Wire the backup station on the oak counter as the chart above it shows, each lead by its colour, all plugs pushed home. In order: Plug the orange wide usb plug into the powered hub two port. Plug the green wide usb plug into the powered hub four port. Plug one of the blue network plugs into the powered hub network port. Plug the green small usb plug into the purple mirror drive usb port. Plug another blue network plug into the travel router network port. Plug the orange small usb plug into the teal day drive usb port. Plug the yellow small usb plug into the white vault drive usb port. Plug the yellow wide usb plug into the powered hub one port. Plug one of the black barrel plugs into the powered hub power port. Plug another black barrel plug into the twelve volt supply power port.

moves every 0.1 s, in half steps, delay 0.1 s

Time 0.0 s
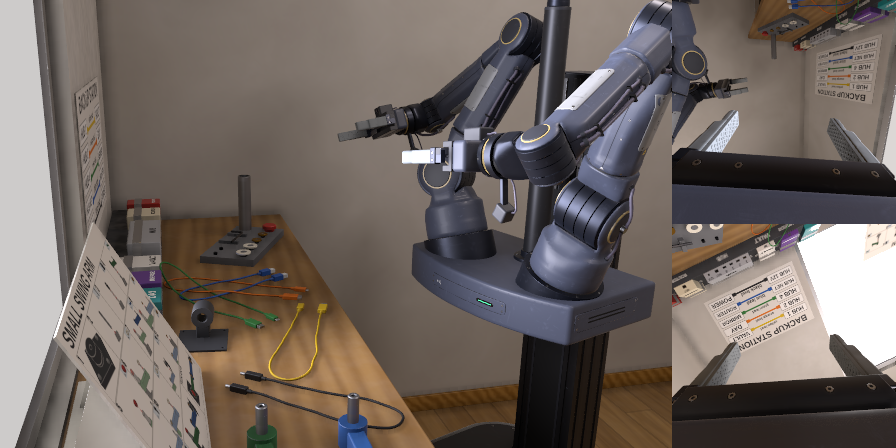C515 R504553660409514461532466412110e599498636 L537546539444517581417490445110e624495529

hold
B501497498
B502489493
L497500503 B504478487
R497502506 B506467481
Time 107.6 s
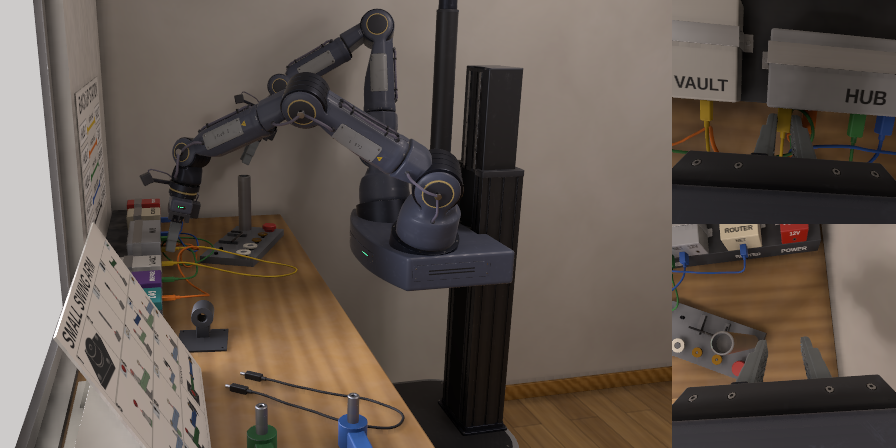C515 R434585735458590490479500598040e527493749 L401620637475597494477501597016e482530614

hold
hold
hold
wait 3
L507482501
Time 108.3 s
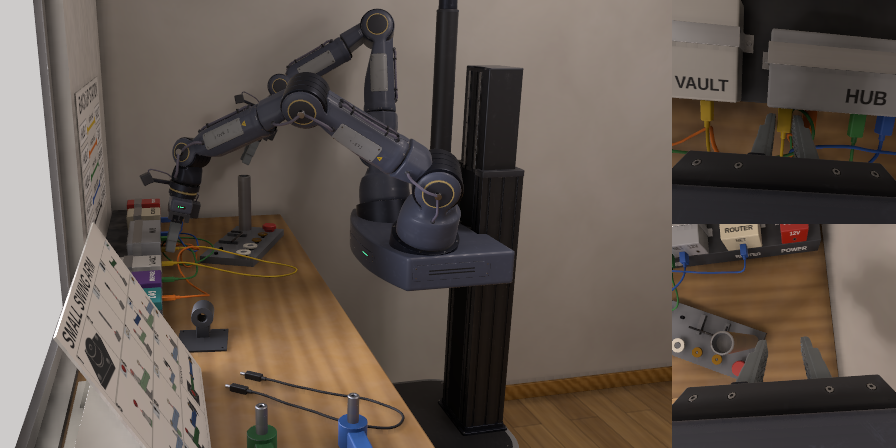C515 R434585735458590490479500598040e527493749 L401620637475597493477501597020e482530614

L513464499500500500505
L525444489
L538434473e541454467
L554434449500504503500
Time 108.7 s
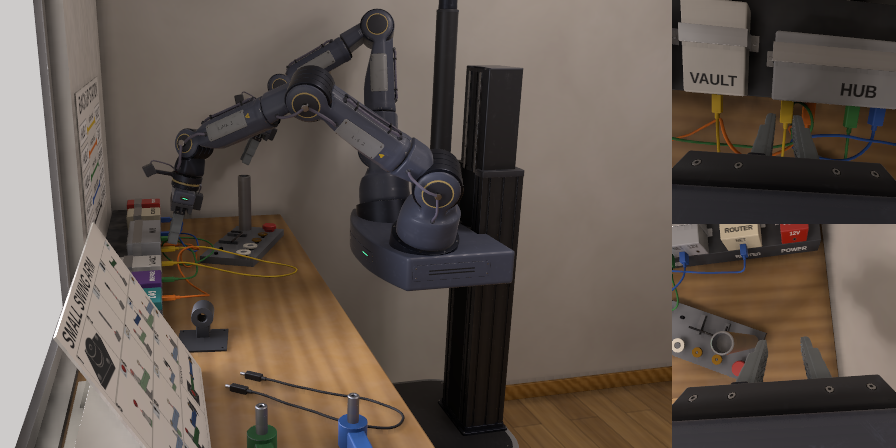C515 R434585735458590490479500598040e527493749 L404613636475597493477501597020e486525612

L563444425500506503500
L566458413500508503500
L565470406500512503500
L559480404500514503500
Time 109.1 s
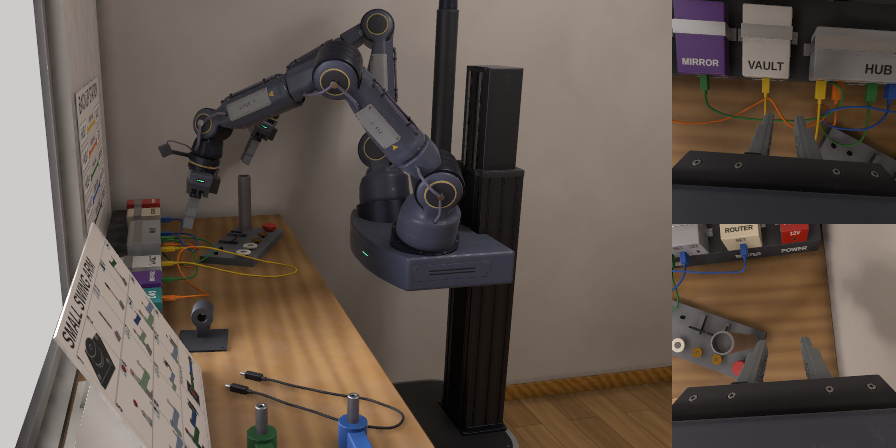C515 R434585735458590490479500598040e527494749 L418600619472596495483500598025e505510597

L556486398499514504500
L552492394499514504500
L549494394500516506500
L548498392500516506500
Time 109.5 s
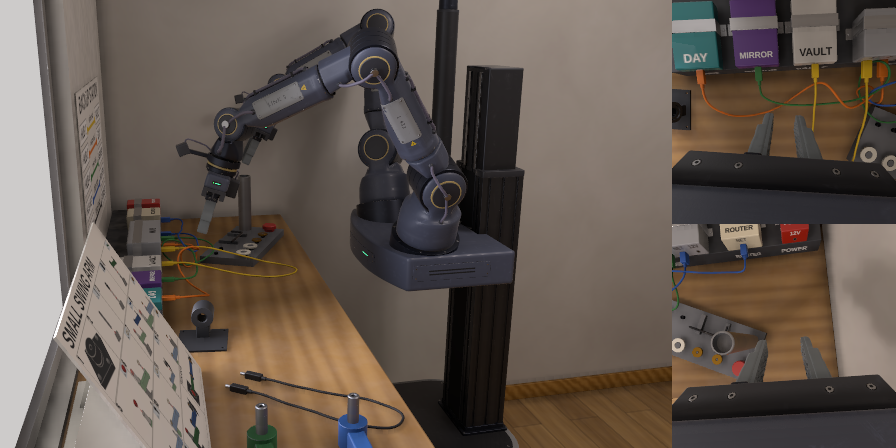C515 R434585735458590490479500598040e527494749 L430597596468595498494500600025e520506585

L546498394500516506500
L545498392501516504500
L545498392500514503500e549512459
L545500392499514504500e547514459
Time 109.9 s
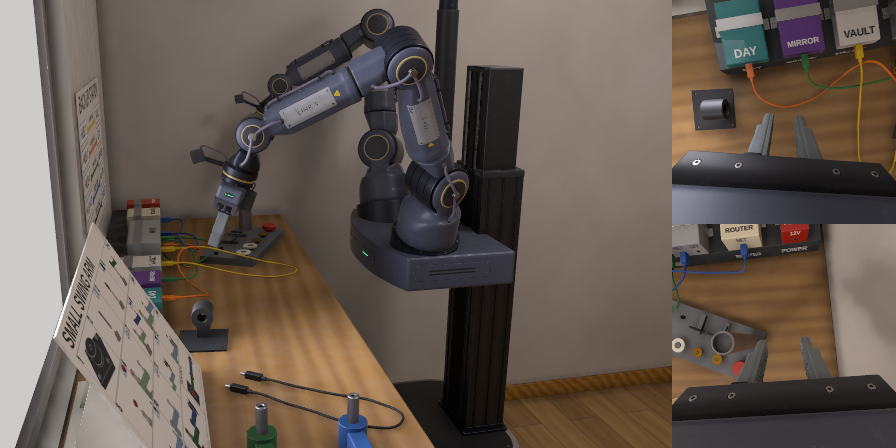C515 R434585735458590490479500598040e527494749 L440597573464593502506500600025e532508576

L545500395500516506500
L546498394500516506500
L548500392500516506500
L546500394500516506500
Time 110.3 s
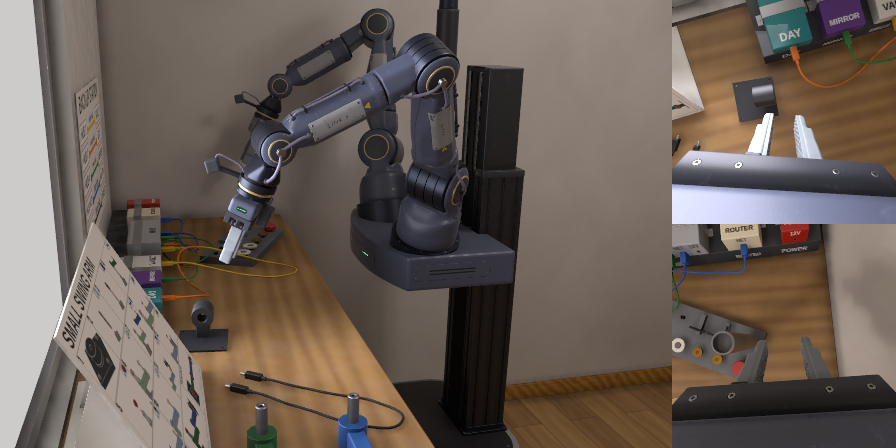C515 R434585734458590490479500598040e527493749 L450597549461592507517500598025e541511568

L543502394501514504500
L541506394501514504500
L539516392500516506500
L532526397500516506500
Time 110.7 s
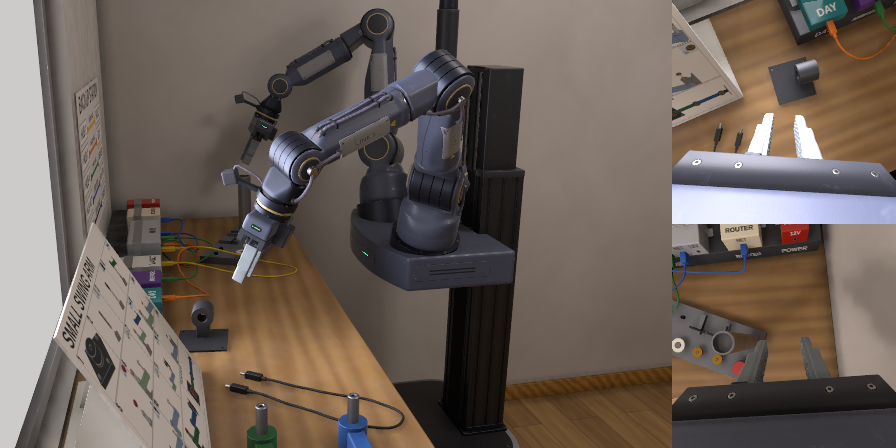C515 R434585734457590490479500598040e526493749 L459599525459590513529500596025e544521559

L526538394501514504500
L519550398501510504500
L514560407500508503500
L507564425499506501500
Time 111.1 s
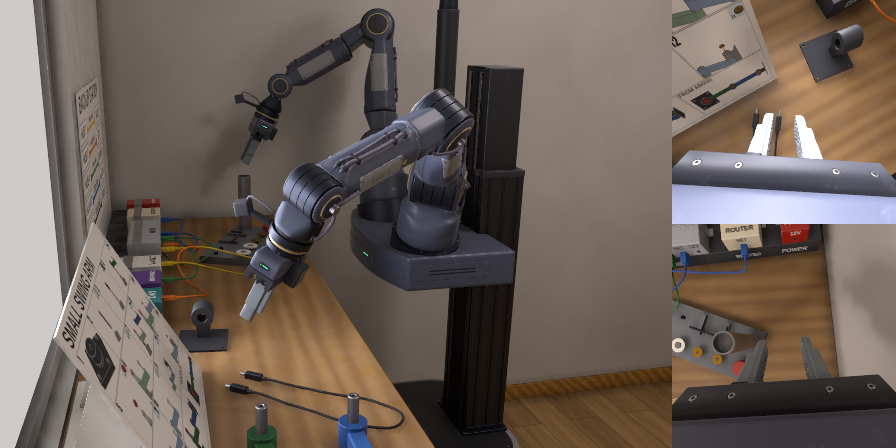C515 R434585734457590490479500598040e526493749 L464606505458589518537499593025e541535550

L498562448499504501500
L496550473
L496534493
L496514501
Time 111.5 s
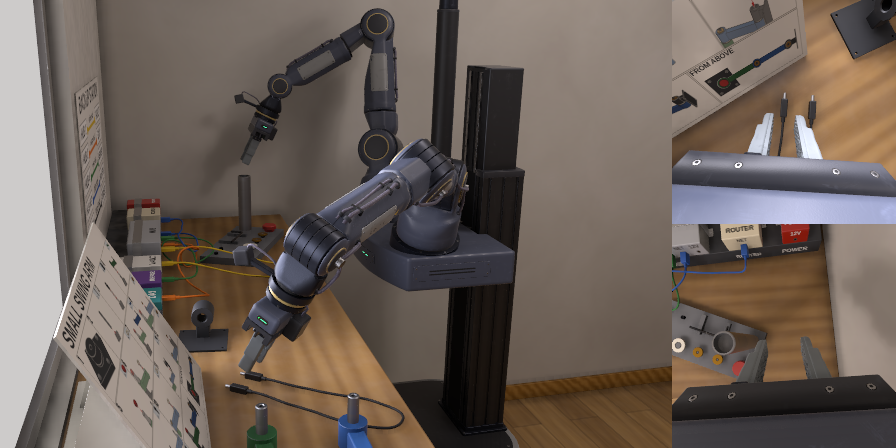C515 R434585734457590491479500598040e527493749 L465620493458588520541499591025e534554544

L499504501
hold
hold
hold
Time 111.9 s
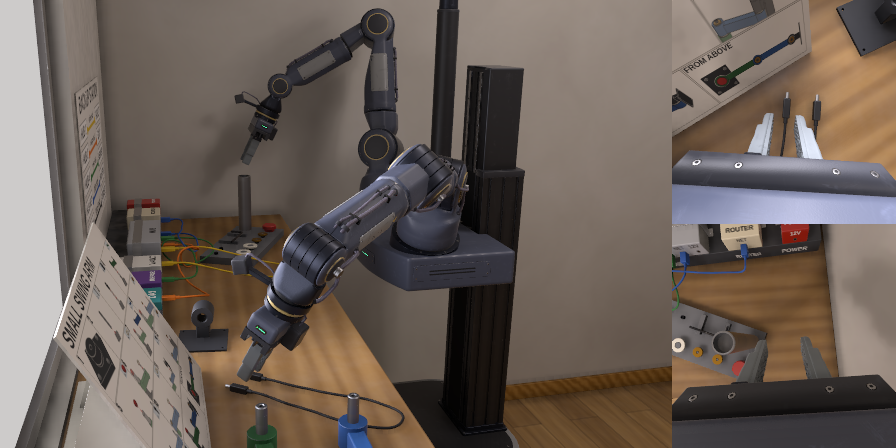C515 R434585734457590491479500598040e527493749 L464623492457588519541500591025e533555544

hold
L500496503
hold
L501496504
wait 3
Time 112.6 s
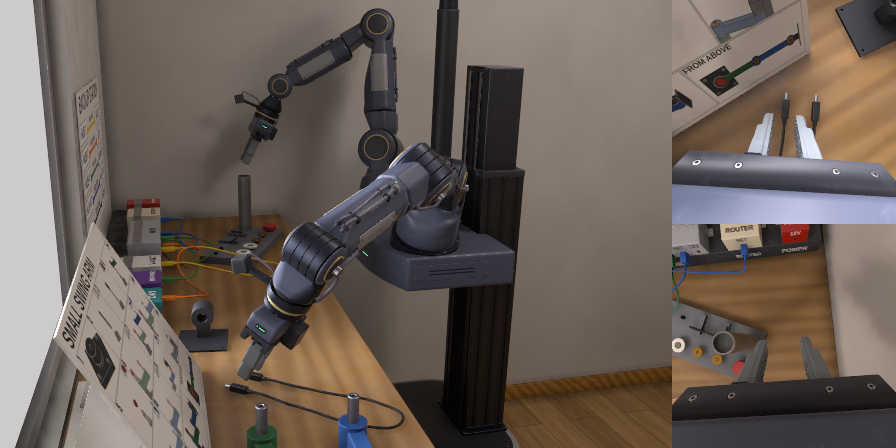C515 R434585734457590491479500598040e527493749 L464622493458588519541500591025e533555544

L494508506
L489518509
L487524510
L489526509
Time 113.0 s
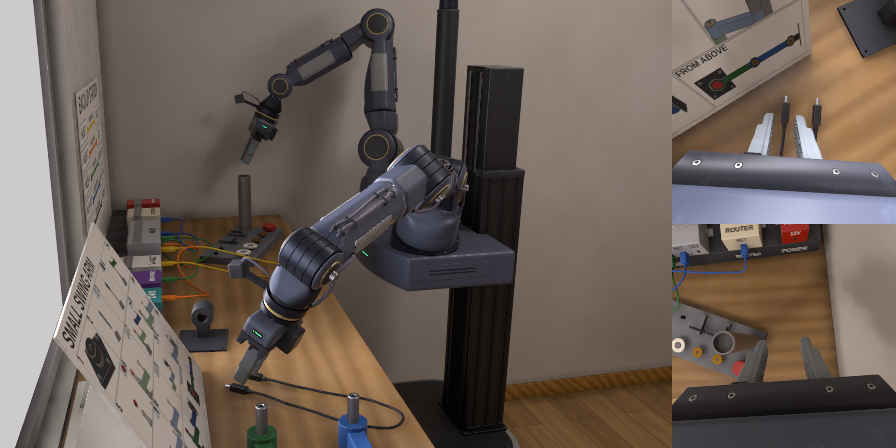C515 R434585734457590491479500598040e527493749 L462626494457588519541500591025e532556544

L492522509
L494516506499498501500
L499514504
L500510503
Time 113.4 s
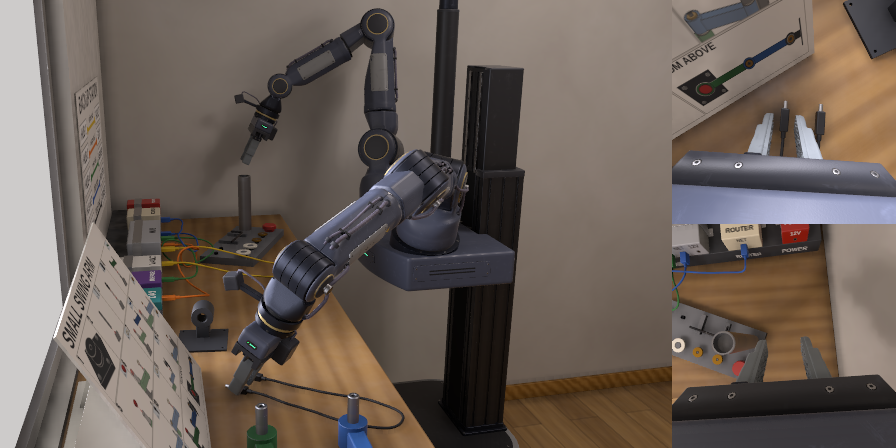C515 R434585734457590491479500598040e527493749 L460630495457588518540500592025e532558544

L500504503
hold
L500498500500500500475
hold
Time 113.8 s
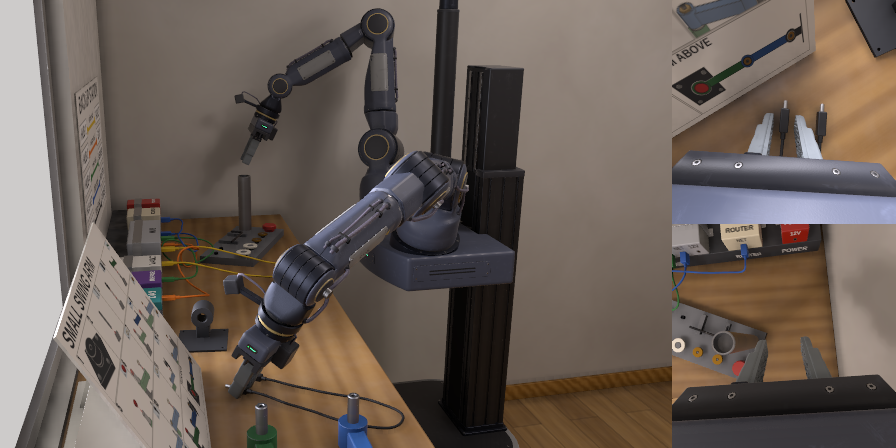C515 R434585734457590491479500598040e527493749 L460631495457588519540500592025e532559544

hold
hold
hold
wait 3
L501482504
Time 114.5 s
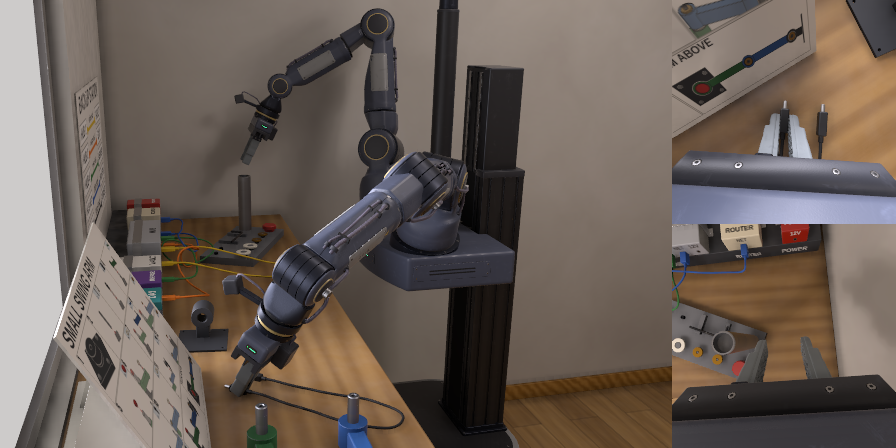C515 R434585734457590491479500598040e527493749 L460631495457588519540500592010e531559544

L501462510
L502440527
L500424548
L500412568500498500500e541408524
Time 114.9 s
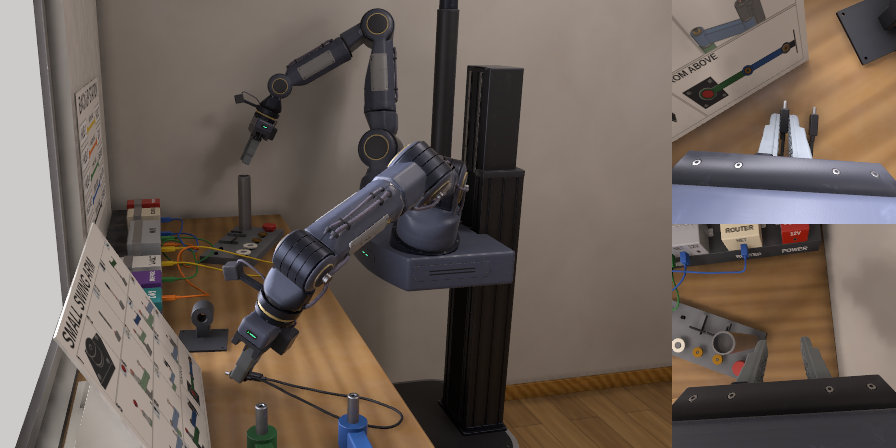C515 R434585734457590491479500598040e527493749 L460622499457588518540501592010e536547546

L500410582501496501500
L502414589501494501500
L499414592501492499500
L500418591501490499500
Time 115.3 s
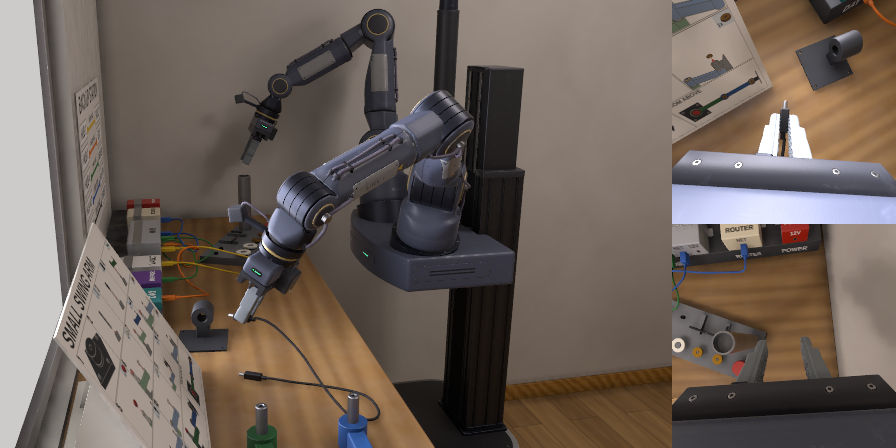C515 R434585734457590491479500598040e527494749 L460604516456588516536501593010e544525555

L499418595501490501500
L496424598500490500500
L489432602501488499500
L482444606501488499500
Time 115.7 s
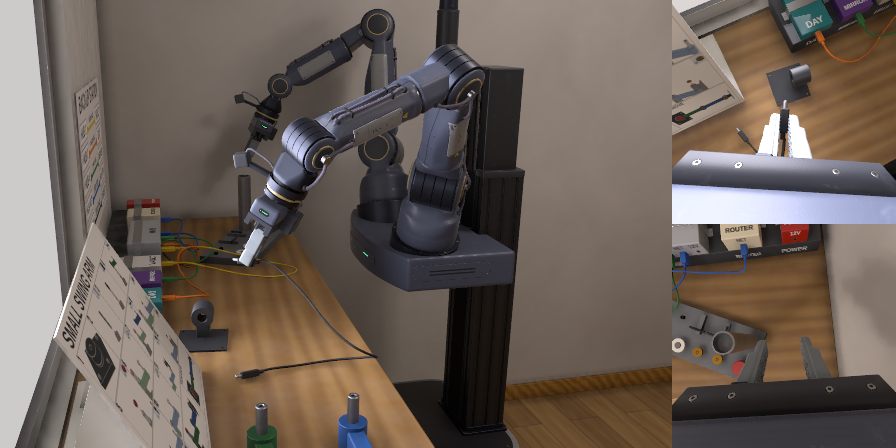C515 R434585734457590491479500598040e527494749 L459587537455588512528501596010e549509570

L478456610500488500500
L469468613500488500500
L465480615501488501500
L459492615501488501500
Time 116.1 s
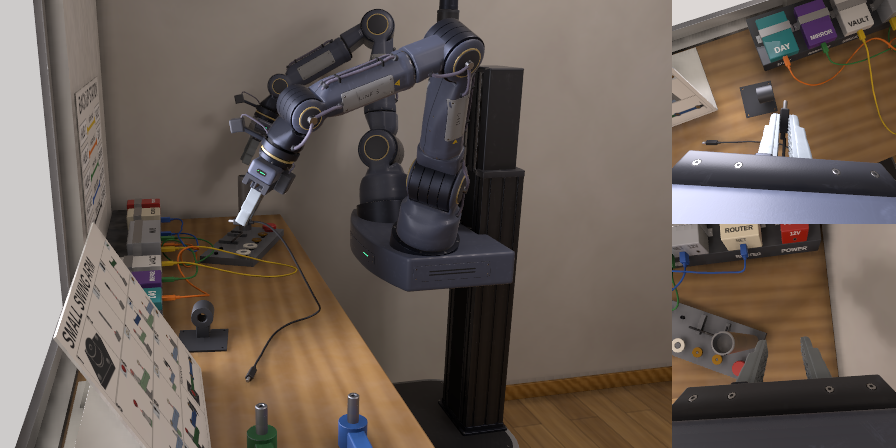C515 R434585735457590491479500598040e527494749 L454579558454588509520501598010e550502579

L458498613500488500500
L455500613500488500500
L458500610501488501500
L458502613503486500500
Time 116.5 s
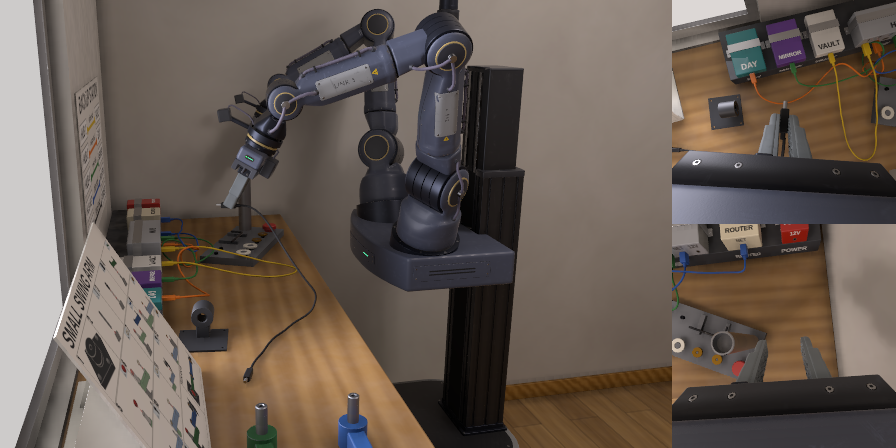C515 R434585735457590491479500598040e527494749 L443579586453588504509501600010e543500584

L458502610500486500500e439506507
L455502613500488500500
L455502613501488501500
L455502610501486501500
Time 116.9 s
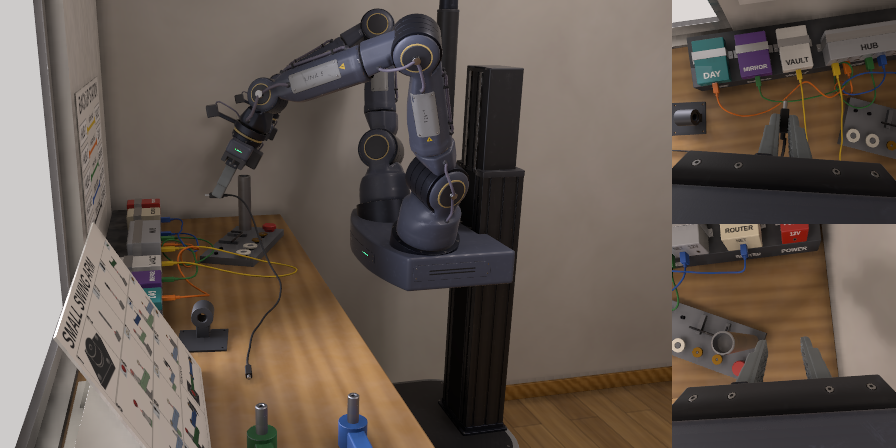C515 R434585735457590491479500598040e526493749 L433579611453588500500500600010e528502588

L455502608500486500500
L451504606500488500500
L449506605501488501500
L445510603501488501500
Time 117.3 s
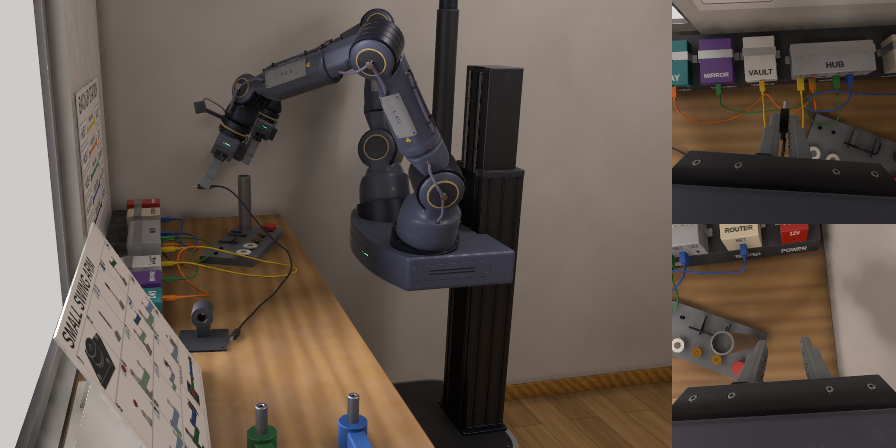C515 R434585735457590491479500598040e527493749 L422580635454589495490500599010e510505600

L440512601500488500500
L437520595500490500500e420548578
L435530596501490501500e424558582
L438540594501492501500e431566587
